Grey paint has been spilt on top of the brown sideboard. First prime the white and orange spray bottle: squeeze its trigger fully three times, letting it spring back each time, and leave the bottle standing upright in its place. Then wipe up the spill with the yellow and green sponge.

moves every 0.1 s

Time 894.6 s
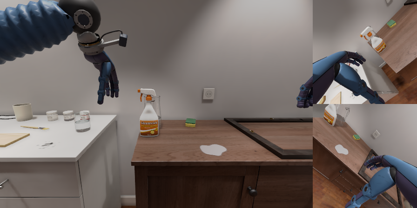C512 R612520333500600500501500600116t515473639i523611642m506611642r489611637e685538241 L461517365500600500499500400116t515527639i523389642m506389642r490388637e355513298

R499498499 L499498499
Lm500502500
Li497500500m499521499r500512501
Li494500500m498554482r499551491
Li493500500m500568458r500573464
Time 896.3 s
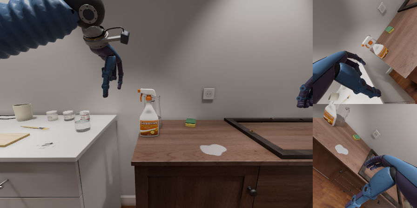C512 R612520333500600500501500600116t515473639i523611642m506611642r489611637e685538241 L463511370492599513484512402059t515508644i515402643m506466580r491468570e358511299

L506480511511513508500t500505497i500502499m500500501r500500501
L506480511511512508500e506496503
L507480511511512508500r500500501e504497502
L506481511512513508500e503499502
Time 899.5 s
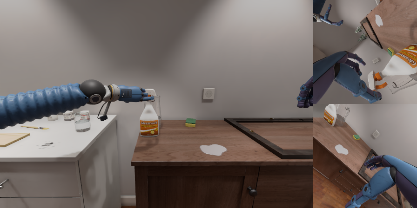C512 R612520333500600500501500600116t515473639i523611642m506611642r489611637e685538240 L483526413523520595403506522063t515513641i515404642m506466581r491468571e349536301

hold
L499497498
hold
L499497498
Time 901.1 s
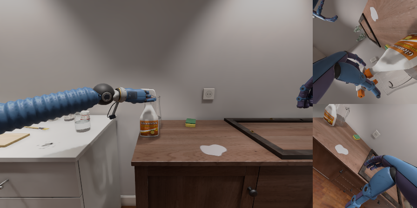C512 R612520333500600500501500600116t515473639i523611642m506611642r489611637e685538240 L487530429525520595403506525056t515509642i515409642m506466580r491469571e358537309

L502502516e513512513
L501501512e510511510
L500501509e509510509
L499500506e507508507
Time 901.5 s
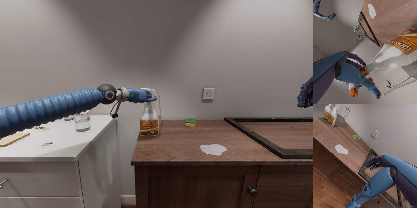C512 R612520333500600500501500600116t515473639i523611642m506611642r489611637e685538240 L487532436526520594403506525057t515509641i515408642m506466580r491469571e361540312

L499499504e505507505
Le504506504
hold
hold
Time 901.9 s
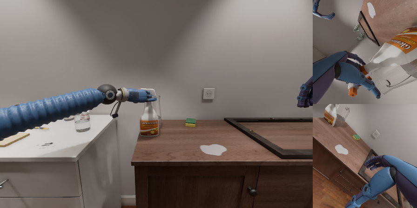C512 R612520333500600500501500600116t515473639i523611642m506611642r489611637e685538240 L487532437526520594403506525057t515509641i515408642m506466580r491469571e362541313

hold
hold
Lt500497500i500503500
Lt500494501i500507500
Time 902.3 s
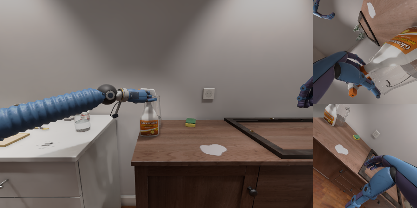C512 R612520333500600500501500600116t515473639i523611642m506611642r489611637e685538240 L487532437526520594403506525057t515509641i515409642m506466580r491469571e362541313

Lt500491501i500510500
Lt500501500i500511500
Lt500503499i500511500
Lt500491502i500508499m500500499r500500498
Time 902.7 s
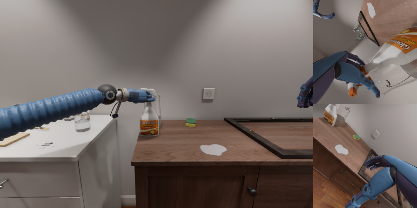C512 R612520333500600500501500600116t515473639i523611642m506611642r489611637e685538240 L487532437526520594403506525050t515508641i515420642m506466580r491469571e362542313

Lt500472505i501516497m500500496r500500496
Lt501459505i502527493
Li502530492m500500496r500500496
Lt498470500i503535489m500500496r500499496
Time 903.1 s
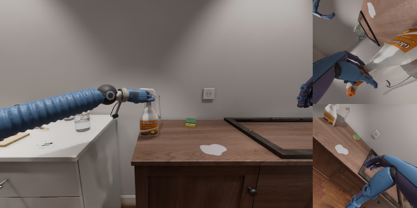C512 R612520333500600500501500600116t515473639i523611642m506611642r489611637e685538240 L488532437526520594403506525028t517488646i515425642m506465576r491469567e362542313

Lt497472499i503535488
Lm500500496r500499496
Li503534489m500500496r500499497
Lt497473499i503533489r500499497
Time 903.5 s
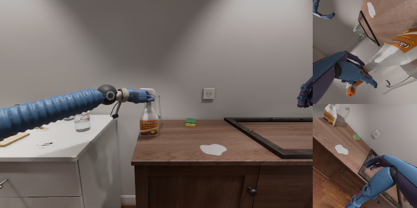C512 R612520333500600500501500600116t515473639i523611642m506611642r489611637e685537240 L487532437526520595403506525027t517487646i514425642m506464572r491467562e362542313

Lm500500496r500499497
hold
Lt497474499i504534489m501499496r500499498
hold
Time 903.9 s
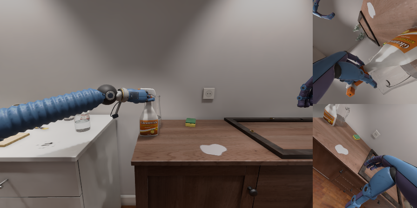C512 R612520333500600500501500600116t515473639i523611642m506611642r489611637e685537240 L487532437526520595403506525027t516486646i514425642m506464568r491466559e362541313

Lt497474499r499498499
hold
hold
hold
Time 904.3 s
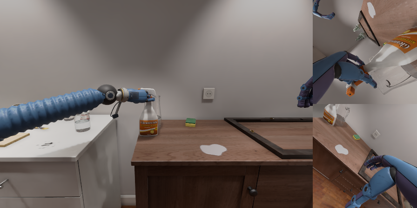C512 R612520333500600500501500600116t515473639i523611642m506611642r489611637e685538240 L487532437526520595403506525028t516487646i515425642m507463567r490464558e362541313

L499497498
Lt496474500
hold
hold
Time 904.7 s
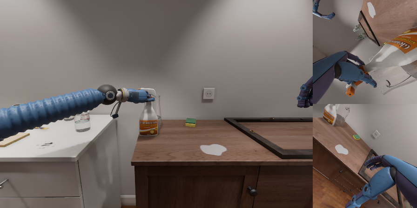C512 R612520333500600500501500600116t515473639i523611642m506611642r489611637e685538240 L487532437526520595403506525025t516485647i515425642m507463567r490464558e362541313

Lt497486500i502521495m500500499
L499497499t500499500i500504500m500500499
Lt501502499i500499500m500500501
Lt500501500m500500501
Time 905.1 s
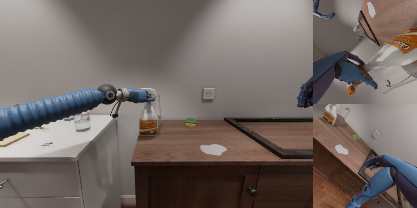C512 R612520333500600500501500600116t515473639i523611642m506611642r489611637e685538240 L487532437526520595403506525035t516491646i515419643m507463567r490464558e362542313

Lt500498500i500502499
Lt500497500i500504499
Lt501498500i500502499m500500499
Lt501505499i500499499m500502505r500502505
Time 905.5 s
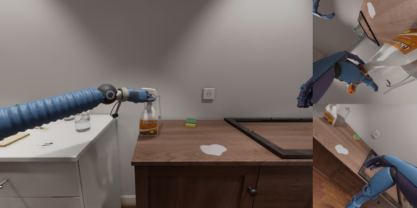C512 R612520333500600500501500600116t515473639i523611642m506611642r489611637e685538240 L487532437526520595403506525040t515495645i515416643m507463567r490464558e362541313

Lt500510498i499495499m500502508r501504508
Lt500512496i499494499m500500506r501504508
Lt500510497m500501507r501501507
Lt500506497i500499500m500501505r500500505
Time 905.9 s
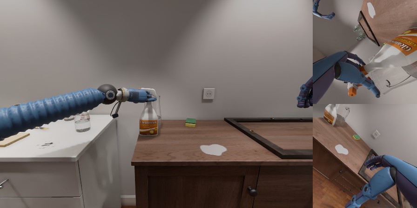C512 R612520333500600500501500600116t515473639i523611642m506611642r489611637e685538240 L487532437526520594403506525056t515509641i514410642m507465577r492468568e362541313

Lm500501505r500500503
Lt500500499
Lt500500499
Lt499500499r500500501
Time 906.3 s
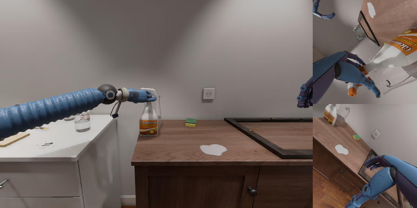C512 R612520333500600500501500600116t515473639i523611642m506611642r489611637e685538240 L487532437526520594403506525054t516508641i515411642m507466580r491468570e362542313

Lt499500499
L500498500t499500499
hold
Lt500500499
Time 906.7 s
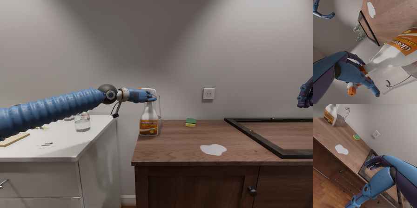C512 R612520333500600500501500600116t515473639i523611642m506611642r489611637e685538240 L488532437526520594403506525052t515506641i515411642m507466580r491468571e362542313

hold
Lt500501499
hold
Lt500501500i501503501
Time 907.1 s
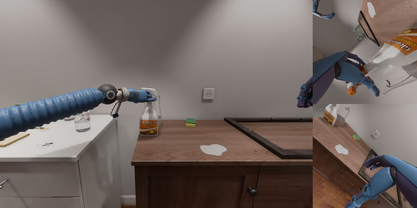C512 R612520333500600500501500600116t515473639i523611642m506611642r489611637e685538240 L488532437526520594403506525052t515505642i515411642m507466580r491468571e362542313

Lt500499500i500507500
Lt500499500i500510500
Lt500499500i500511500
Lt500497501i500502500
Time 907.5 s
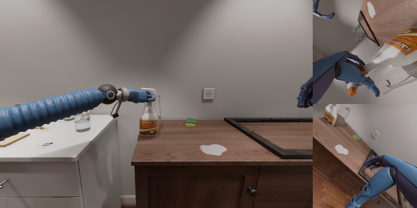C512 R612520333500600500501500600116t515473639i523611642m506611642r489611637e685538240 L488532437526520594403506525048t515506641i515420642m507466580r491468571e362542313

Lt500484504i501513498m500500498r500500497
Lt500470505i502525494m500500496r500500496
Lt501464504i503532491
Lt499472502i502529491m500500496r500500496
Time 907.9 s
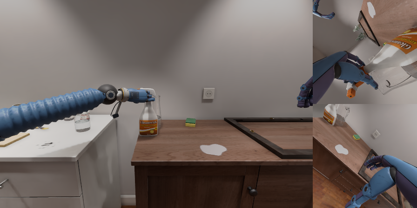C512 R612520333500600500501500600116t515473639i523611642m506611642r489611637e685538240 L488532437526520594403506525029t518490646i515427641m507465576r491468567e362542313

Lt497471500i503533489m500500496r500499496
Lm500500496
Lm500500496r500499497
Lt496475499i503534488m500500496r500499497
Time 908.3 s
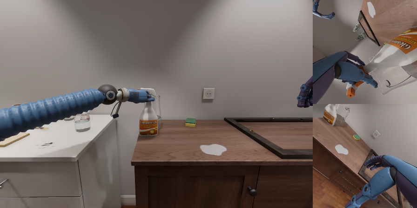C512 R612520333500600500501500600116t515473639i523611642m506611642r489611637e685538240 L488532437526520595403506525026t518487646i515427642m507465572r491467562e362542313

hold
Lm500499496r500499497
hold
Lt496474500m500499497r500499498
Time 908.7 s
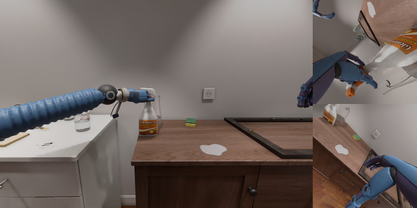C512 R612520333500600500501500600116t515473639i523611642m506611642r489611637e685537240 L488532437526520595403506525028t517488646i515427642m507464568r491466559e362542313

Li503533489m500499498r499498498
hold
Lt498486500i502521495r500499500
Lt500499500i500504499m500501501r501501501
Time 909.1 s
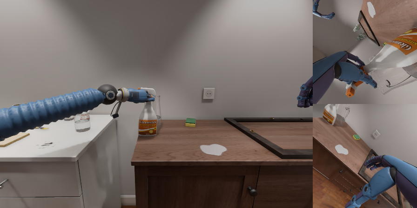C512 R612520333500600500501500600116t515473639i523611642m506611642r489611637e685538240 L488532437526520595403506525028t516487646i515426642m507463566r491464558e362542313

Lt500502500i500500499
L499498499t500501500i500500499
Lt500498500i500502499
Lt500497500
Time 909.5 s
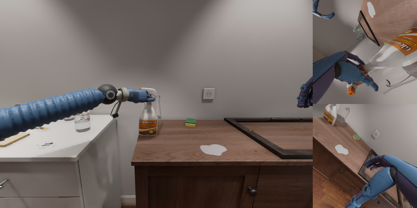C512 R612520333500600500501500600116t515473639i523611642m506611642r489611637e685538240 L488532437526520595403506525038t516495645i515420642m507464567r492465559e362542313

Lt501499500i500502499
Lt500504499i500497500m500501505r500502505
Lt500510498i500493500m500503506r500502507
Lt500511497i500492500m500504507r500502507
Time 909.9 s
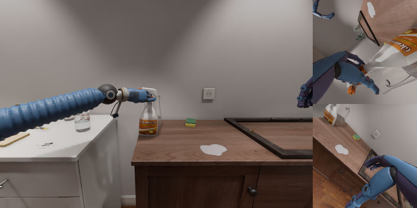C512 R612520333500600500501500600116t515473639i523611642m506611642r489611637e685538240 L488532437526520595403506525048t515503643i515414642m507466573r492467564e362542313

Lt500509497m500500508r500501507
Lt500506497i500498500r500501505
Li500501500m500498504
Lt499500499m500500502
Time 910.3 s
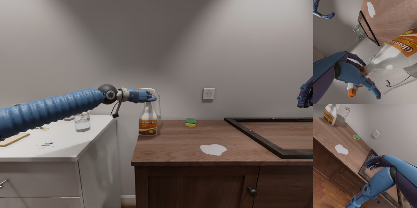C512 R612520333500600500501500600116t515473639i523611642m506611642r489611637e685538240 L488532437526520594403506525058t516511640i515411642m507465579r492468570e362542313

Lt499499499
L500498499t499498500
hold
Lt499500499
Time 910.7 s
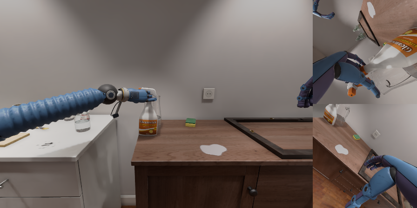C512 R612520333500600500501500600116t515473639i523611642m506611642r489611637e685538240 L488532437526520594403506525054t515508641i515411642m507466580r492468570e362542314

L499498499
Lt500500499
Lr500500501
Lt501500500i500503500
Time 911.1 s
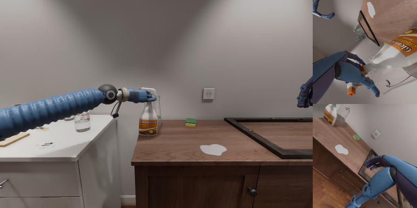C512 R612520333500600500501500600116t515473639i523611642m506611642r489611637e685538240 L488532437526520594403506525052t515506641i515411642m507466580r492468570e363542314

Li500506500
Li500509500
Li500510500
Lt500499500i500511500
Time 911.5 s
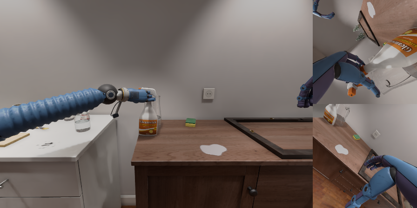C512 R612520333500600500501500600116t515473639i523611642m506611642r489611637e685538240 L488532437526520594403506525049t515507641i515420642m507466580r492468571e363542314

Lt500496501i501503499
Lt500482504i501513497m500500497r500500497
Lt500469505i502525493m500500496r500500496
L499498499t500465505i502532491m500500496
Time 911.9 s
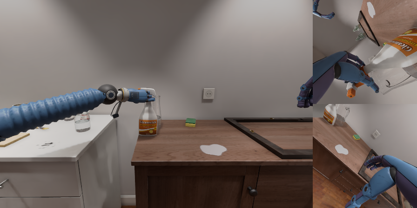C512 R612520333500600500501500600116t515473639i523611642m506611642r489611637e685538240 L488532437526520594403506525032t517494645i515427641m507466576r492468568e362542314

Lm500500496r500500496
Lt497471500i503533488m500500496r500499496
Li504534488m500500496
Lm500500496r500499497
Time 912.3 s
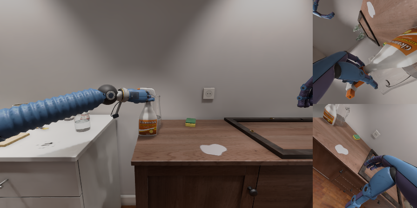C512 R612520333500600500501500600116t515473639i523611642m506611642r489611637e685538240 L488532437526520595403506525027t518489646i515428642m507465572r492467563e362542313

Lt497474500m500500496r500499497
Lt496475500i502533488m500500496r500499497
L499498499m500499496r500499497
hold
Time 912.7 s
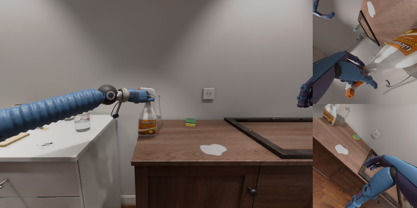C512 R612520333500600500501500600116t515473639i523611642m506611642r489611637e685538240 L488532438526520595403506525027t516488646i514428642m507464568r492466560e362542313

Lt497476500i504532489m500499498r499499498
hold
Lt497478500i504531490m500499499r499498499
Lt497482500i502527492
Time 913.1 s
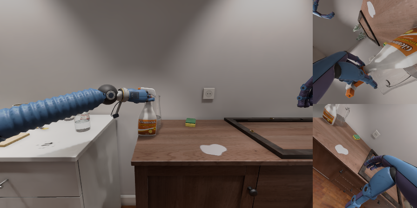C512 R612520333500600500501500600116t515473639i523611642m506611642r489611637e685538240 L488532438526520595403506525028t516488646i515428642m506463567r490464558e362542313

Lt499492500i501512497r501500500
Lt501500500i499500500m500501500r500501501
Lt500500501i500499500
Lt500500501
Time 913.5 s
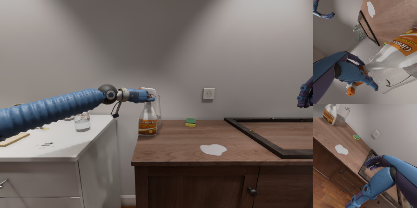C512 R612520333500600500501500600116t515473639i523611642m506611642r489611637e685538240 L488532438526520595403506525037t516494645i514421643m506464567r491465559e363542314

Li500504499
Lt500497500i500504499
Lt499501499i500499499m500501503r501501502
Lt499507498i501495499m500501507r501502506
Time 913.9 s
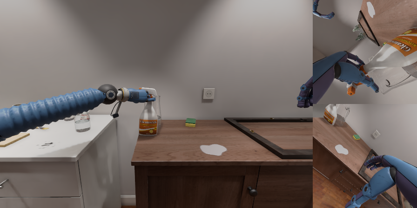C512 R612520333500600500501500600116t515473639i523611642m506611642r489611637e685538240 L488532438526520595403506525042t516498644i515418643m506465568r491466560e363542314

Lt499511497i501492499m500502509r501503508
Lt500514498i501489499m500500508r500502508
Lt499515497i500488499m500500507r500501505
Lt499518494i500491500r500500503
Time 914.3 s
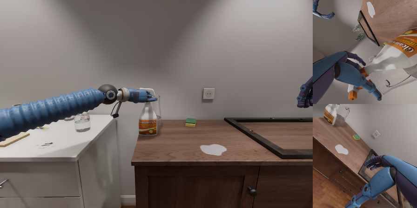C512 R612520333500600500501500600116t515473639i523611642m506611642r489611637e685538240 L488532438526520594403506525066t515516641i515405641m506466579r491468569e363542314

Lt499510496r500500502
Lt500502499m500500501
Lt501494503
hold
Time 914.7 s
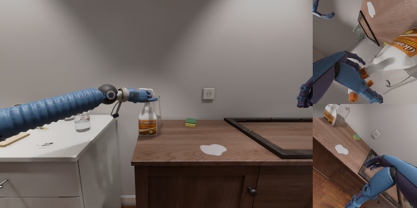C512 R612520333500600500501500600116t515473639i523611642m506611642r489611637e685538240 L488532438526520594403506525069t515518641i515402642m506466580r491468570e363542314

Lt500496500
hold
Lm500500501
hold
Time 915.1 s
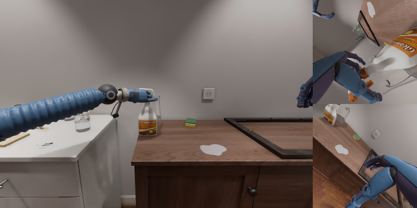C512 R612520333500600500501500600116t515473639i523611642m506611642r489611637e685538240 L488532438526520594403506525067t515516641i515402642m506466580r491468570e363542314

hold
hold
hold
hold
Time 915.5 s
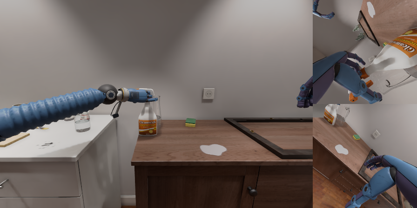C512 R612520333500600500501500600116t515473639i523611642m506611642r489611637e685538240 L488532438526520594403506525067t515516641i515402642m506466581r491468570e363542314

hold
hold
hold
hold
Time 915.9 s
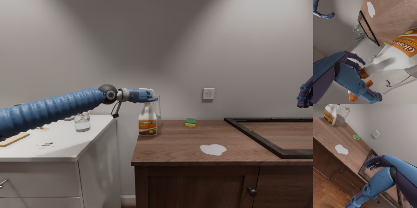C512 R612520333500600500501500600116t515473639i523611642m506611642r489611637e685538240 L488532438526520595403506525067t515516641i515402642m506466581r491468570e363542314

hold
hold
hold
L499498498
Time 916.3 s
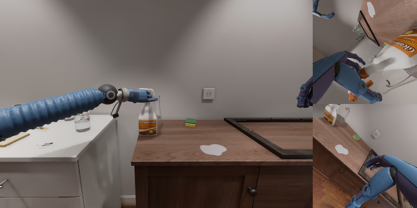C512 R612520333500600500501500600116t515473639i523611642m506611642r489611637e685538240 L488532438526520595403506525067t515516641i515402642m506466581r491468570e363542314

hold
hold
hold
hold
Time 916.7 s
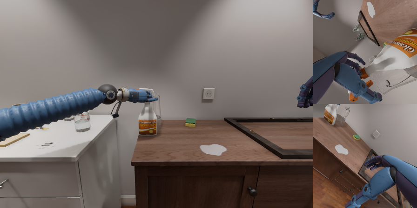C512 R612520333500600500501500600116t515473639i523611642m506611642r489611637e685538240 L488532438526520595403506525067t515516641i515402642m506466581r491468570e362542314

hold
hold
hold
Rt500502501i500497500m500497500r500497500 L499498497
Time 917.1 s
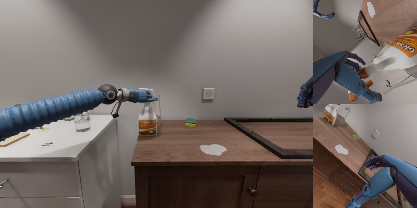C512 R612520333500600500501500600116t515473639i523611642m506611642r489611637e685538240 L488532437526520594403506525067t515516641i515402642m506466581r491468570e362542314

R498498500t500506502i500494500m500494500r500494500 L499497495
R497497504500499500500t500509502i500491500m500491500r500491500 L498496492e498498498
R495497510499497500500t500509502i500490500m500490500r500490500 L497496487e496495496
R490496521499494500500t500509501i500489500m500489500r500489500 L495495480e490494491
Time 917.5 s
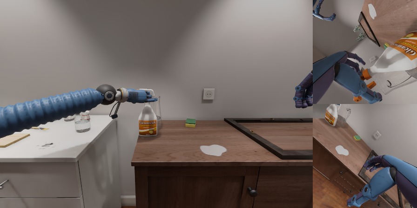C511 R611520337500600499497501600102t515483641i523599642m506600642r490600637e684537242 L487531434526520595403506525067t515516641i515402642m506466581r491468570e360540312

R486495531498491501500t500507503i500489500m500489500r500489500 L493493474e487492488
R483495541497488501500t500509501i500499500m500500501r500495500 L490492468e483491484
R481493548498487501500t500509503i500497500m500499500r500496500 L489488463e479490479
R479494551497486502500t500494498m500498500r500499500 L485486461e479491478
